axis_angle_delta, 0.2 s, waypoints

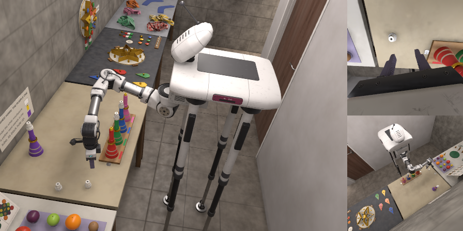R 573 306 143, -1 -1 -100, 30 -95 1, 50. Base. Camera 197 1242 1301, 0 -77 -63, -99 -10 12

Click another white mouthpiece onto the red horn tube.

position: 0.9 3.5 -3.5; rotation: 0.34 -0.26 0.90 1.7
base: 0.0 0.0 0.0
